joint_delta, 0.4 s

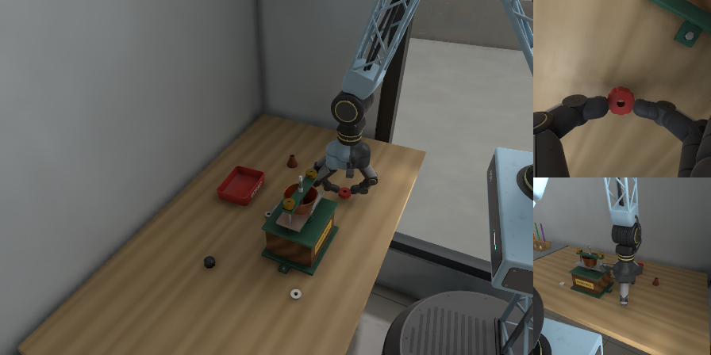R joints 8 29 -1 135 1 16 -22, 507 -64 32, 0 0 -100, 98 22 0, 28, tips 0 -28 158, 30 114 165, 0 23 160, -30 114 166. Torso joints 481. Camera 366 763 767, 32 -70 -63, -93 -37 -6

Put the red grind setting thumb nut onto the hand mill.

R480387510483486629496485t500506498i500487508m500492497r500487508
